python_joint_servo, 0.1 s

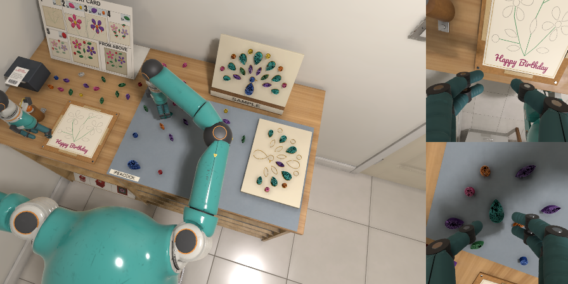R joints 129 39 -67 70 95 -103 -142, 592 -26 868, -1 0 -100, -93 -37 1, 43, tips 0 -30 146, 12 30 147, -12 30 147. L joints 146 114 -88 121 -68 103 -51, 393 384 912, 1 0 -100, 0 -100 0, 40, tips 0 29 145, 12 -28 147, -12 -28 147. Torso joints 278. Base. Camera 65 -296 1812, 40 5 -92, 14 -99 1
right.servo_j([2.245, 0.682, -1.177, 1.218, 1.656, -1.794, -2.471])
right.gripper.move(0.043)
right.move_thumb(0.000, -0.030, 0.146)
right.move_index(0.012, 0.030, 0.147)
right.move_middle(-0.012, 0.030, 0.147)
left.servo_j([2.543, 1.989, -1.543, 2.103, -1.185, 1.799, -0.891])
left.gripper.move(0.040)
left.move_thumb(0.000, 0.029, 0.145)
left.move_index(0.012, -0.028, 0.147)
left.move_middle(-0.012, -0.028, 0.147)
torso.move(0.278)
base.move(0.000, 0.000, 0.000)

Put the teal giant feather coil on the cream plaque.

right.servo_j([2.234, 0.685, -1.178, 1.227, 1.651, -1.785, -2.469])
right.move_index(0.012, 0.029, 0.147)
left.move_thumb(0.000, 0.030, 0.146)
